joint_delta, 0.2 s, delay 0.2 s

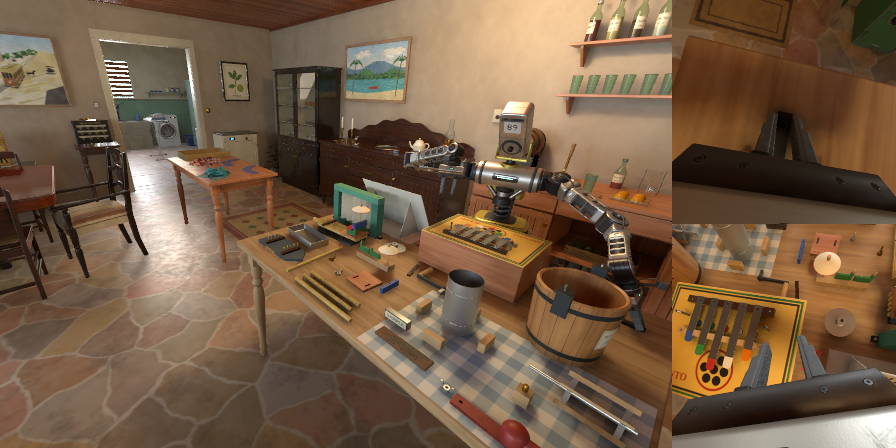R joints 101 58 -70 127 -96 92 57, 422 -184 320, 54 11 -84, 21 -98 0, 37. L joints 60 51 -65 51 -135 72 82, 534 573 19, 11 49 -87, 97 -23 0, 20. Torso joints 382. Base. Camera 1853 239 729, -74 -55 -39, -60 80 2

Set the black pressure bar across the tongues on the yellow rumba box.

R500501500500500500500500 L508487500482496501500480 B500500500
